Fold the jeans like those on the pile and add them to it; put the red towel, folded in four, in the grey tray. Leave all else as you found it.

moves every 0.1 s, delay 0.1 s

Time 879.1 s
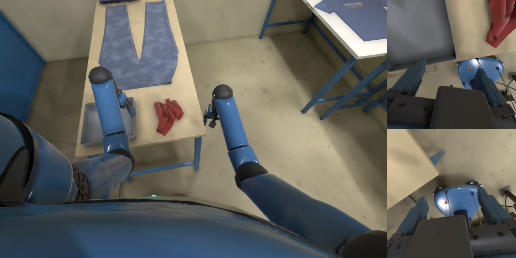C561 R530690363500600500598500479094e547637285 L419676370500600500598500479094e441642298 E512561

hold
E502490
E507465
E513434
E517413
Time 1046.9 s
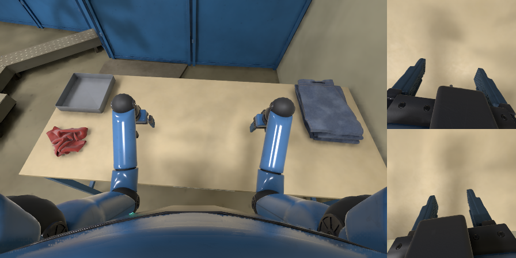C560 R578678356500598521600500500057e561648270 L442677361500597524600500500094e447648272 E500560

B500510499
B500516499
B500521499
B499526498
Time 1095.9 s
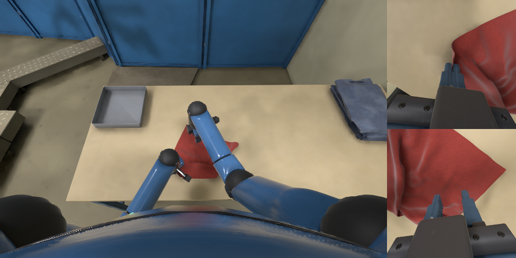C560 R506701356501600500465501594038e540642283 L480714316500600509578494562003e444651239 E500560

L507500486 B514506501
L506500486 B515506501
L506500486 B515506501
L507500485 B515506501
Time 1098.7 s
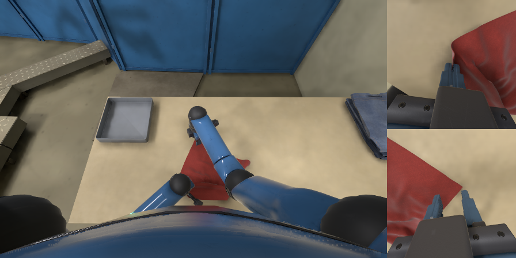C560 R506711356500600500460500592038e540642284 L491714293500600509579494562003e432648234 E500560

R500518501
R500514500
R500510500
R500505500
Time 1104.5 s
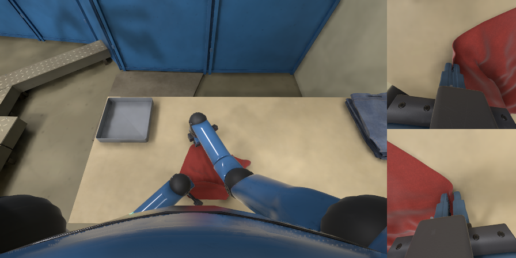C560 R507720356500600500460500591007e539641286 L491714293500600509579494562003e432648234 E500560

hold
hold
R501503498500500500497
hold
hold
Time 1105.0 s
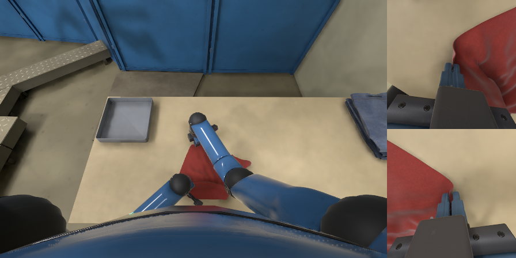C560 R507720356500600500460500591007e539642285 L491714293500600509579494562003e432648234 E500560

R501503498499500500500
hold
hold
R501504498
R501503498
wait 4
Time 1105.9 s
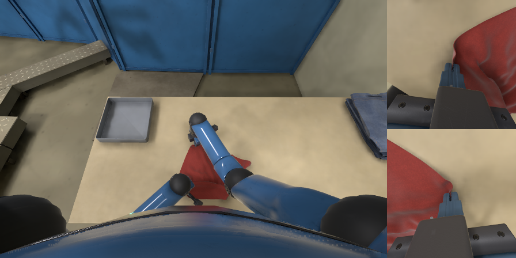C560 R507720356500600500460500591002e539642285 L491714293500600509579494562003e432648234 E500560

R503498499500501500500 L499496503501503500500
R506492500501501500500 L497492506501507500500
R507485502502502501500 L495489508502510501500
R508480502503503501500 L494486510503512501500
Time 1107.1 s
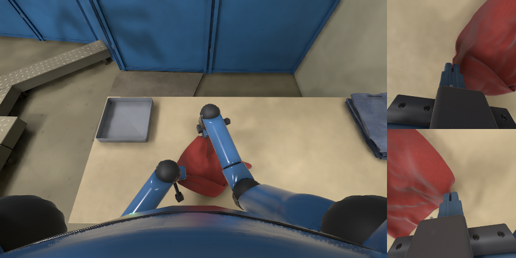C560 R518698359497599513470487595002e546646277 L483695308503598521599495509003e436648230 E500560

R510481503504503501500 L493481515504515503500
R510481503503503501500 L493481515504516504500
R510481503503503501500 L493481516504516504500
R509481503504503501500 L494481517504516503500
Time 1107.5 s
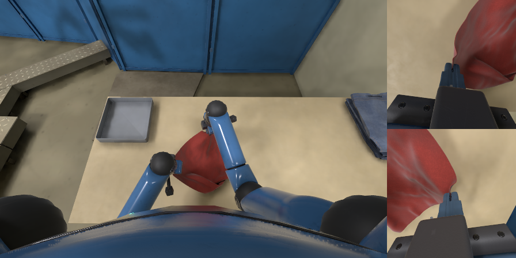C560 R522690361496598518475481595002e548647275 L480687314504597526599500485003e439649232 E500560

R509481502504503501500 L494481517504515503500
R509480501504503502500 L494481516504515504500
R508480501503503502500 L495481517504515505500
R508481501503503501500 L495481517504515505500
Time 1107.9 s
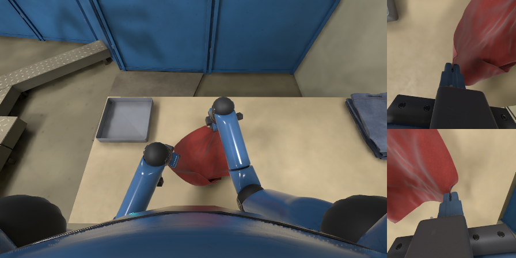C560 R526682361494597523479476595002e549647274 L477679321505595530594506465003e442650234 E500560

R508481502504503501500 L495481518504515504500
R508481501503503502500 L496481518504516504500
R507481500503503502500 L496481518505516505500
R506481500504503502500 L496481518505515505500
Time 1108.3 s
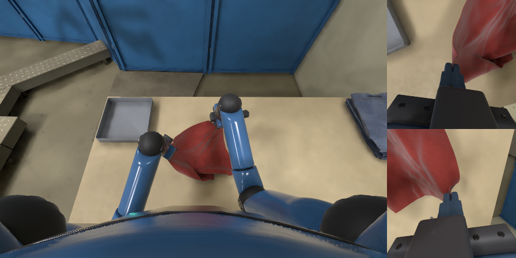C560 R529672362493595529485470594002e550647273 L475670330507593535580516442003e446651242 E500560

R506480500504503502500 L497481518505514505500
R506480500503502502500 L497481519504514506500
R506481500503502501500 L497481519504515506500
R506481500504503501500 L498481519505515506500
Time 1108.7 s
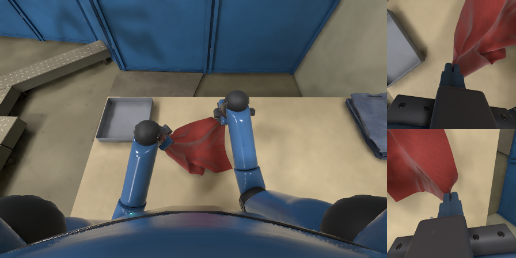C560 R532664362492593535489465593002e551648273 L474662338508592539564526427003e449651251 E500560

R505481500504503502500 L498481519505515506500
R505480499503503502500 L498481519505515506500
R504480499503503502500 L498481519505514506500
R504480500504503502500 L499480520505514506500
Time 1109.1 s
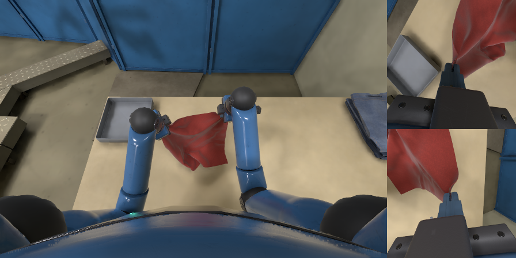C560 R534656362491591539494460591002e552647273 L473655345509590544546535418003e451651257 E500560

R504480500504503502500 L500480521505514506500
R504479500504503502500 L500480522505514506500
R503479500504503503500 L500479522505514507500
R503478500504502503500 L501478521506514507500
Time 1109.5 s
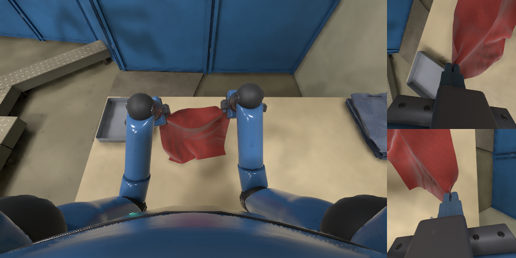C560 R536647361490589545499454589002e552647275 L473646355510587548524545414003e453649268 E500560

R502476501504502502500 L501477520506513506500
R501475502504502502500 L502475519506511505500
R501473505505501502500 L502473518505507503500
R502470510506501501500 L502471516505502500500
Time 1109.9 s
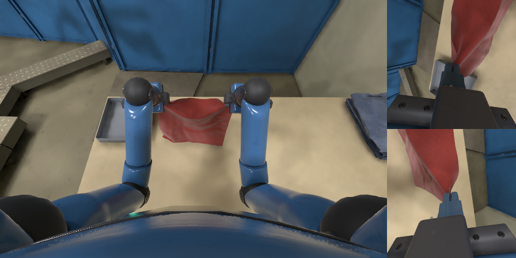C560 R537635363488584552504448585002e552645280 L474634365512583554503554416003e455645281 E500560

R503471514506501501500 L502471515505500499500
R503472515505500501500 L502473513505500499500
R502477513504500501500 L502478509504500499500
R501482510503500501500 L502483506503500499500
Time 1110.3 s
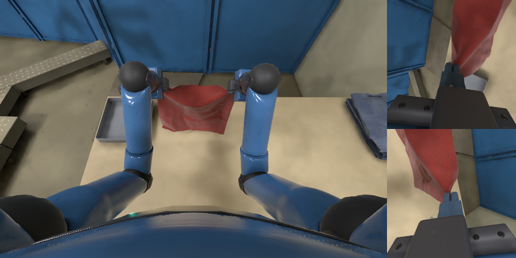C560 R538623369487580558505442581002e551642289 L474622370514579559504559420003e457641289 E500560

R501490505 L501490503
R500496501501500500500 L500496501
hold
hold
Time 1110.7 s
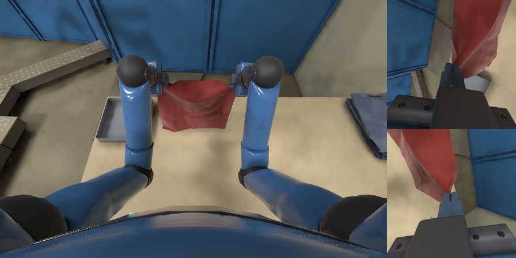C560 R538621370487579560505440580002e551640291 L475620371514578560504561420003e457640291 E500560

R500500500
hold
hold
hold
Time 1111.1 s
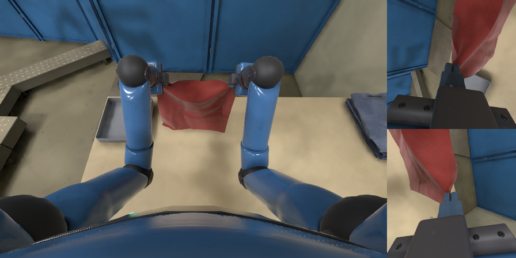C560 R538621370487579560505440580002e551641291 L475620371514578560504560420003e457640291 E500560

hold
hold
hold
hold
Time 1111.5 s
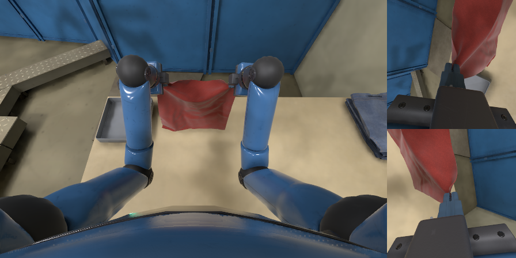C560 R538621370487579560505440580002e551641291 L475620371514578560504560420003e457640291 E500560

hold
hold
hold
hold
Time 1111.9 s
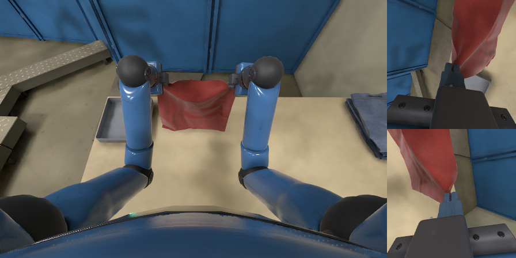C560 R538621370487579560505440580002e551641291 L475620371514578560504560420003e457640291 E500560

hold
hold
hold
hold
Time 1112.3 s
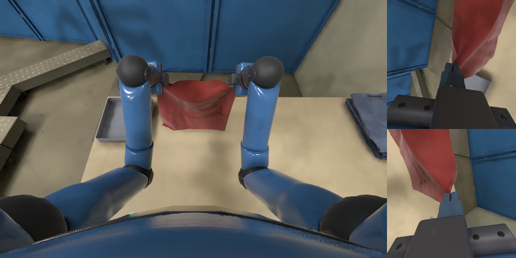C560 R538621370487579560505440580002e551641291 L475620371514578560504560420003e457640291 E500560

hold
hold
hold
hold
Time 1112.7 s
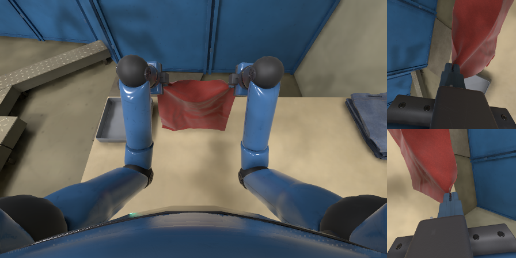C560 R538621370487579560505440580002e551641291 L475620371514578560504560420003e457640291 E500560

hold
hold
hold
hold
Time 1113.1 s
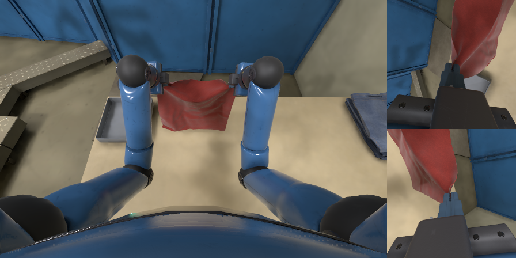C560 R538621370487579560505440580002e551641291 L475620371514578560504560420003e457640291 E500560

hold
hold
hold
hold
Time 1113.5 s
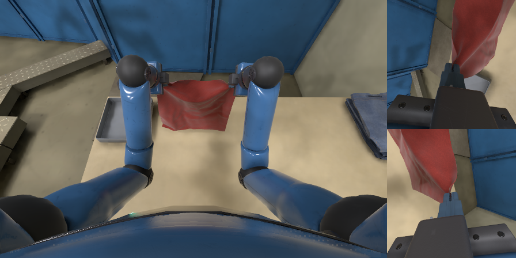C560 R538621370487579560505440580002e551641291 L475620371514578560504560420003e457640291 E500560

hold
hold
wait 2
B498497505
B495491513
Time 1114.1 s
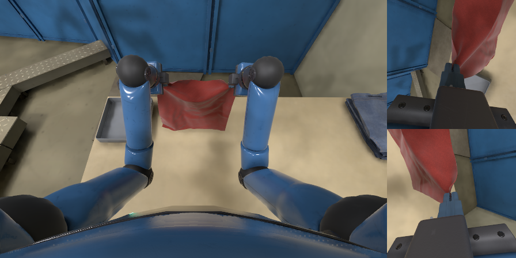C560 R538621370487579560505440580002e551641290 L475620371514578560504560420003e458640291 E500560

B492483523
B489476533
B487469541
B484464549
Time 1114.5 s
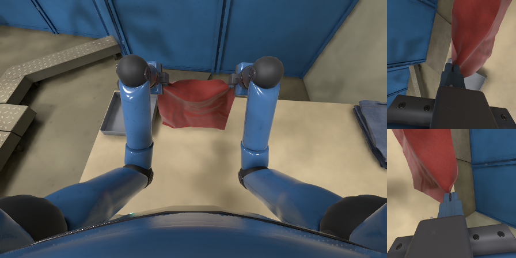C560 R538621370487579560505440580002e551640290 L475620371514579560504560420003e457640293 E500560

B482460555
B481457560
B481454562
B481453563
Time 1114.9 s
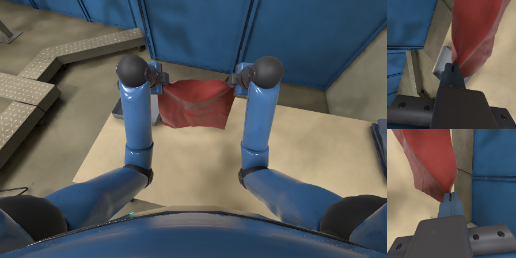C560 R538621370487579560505440580002e550641291 L475620371514578560504561420003e457640294 E500560

B481454563
B481456561
B482459556
B484463551
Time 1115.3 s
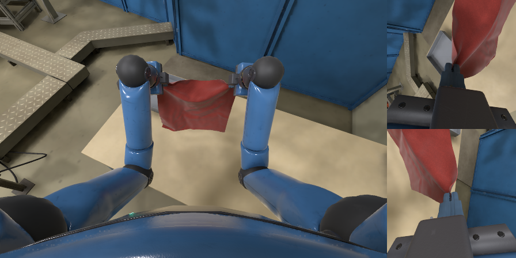C560 R538621370487579560505440580002e550641291 L474620371514578560504561421003e456640294 E500560

B486468544
B488474536
B491481527
B495488517
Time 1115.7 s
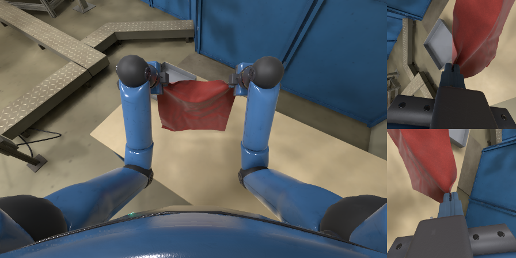C560 R538621370487579560505440580002e550641291 L474620371514578561504561421003e456640293 E500560

hold
hold
hold
hold
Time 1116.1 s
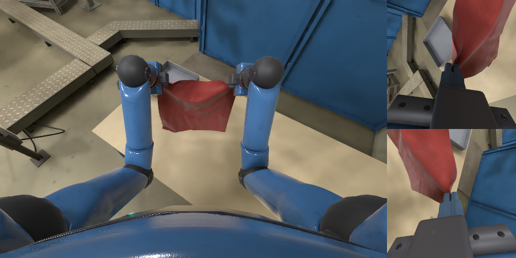C560 R538621370487579560505440580002e551641291 L475620371514578560504561420003e457640291 E500560

hold
hold
hold
hold
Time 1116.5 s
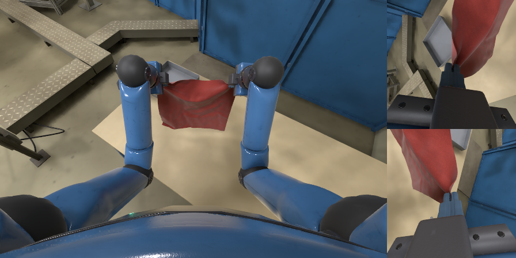C560 R538621370487579560505440580002e551641291 L474620371514578560504561421003e457640292 E500560

hold
hold
R502500502500499500500 L500500500500499500500
R505500505500498500500 L502500500500498500500
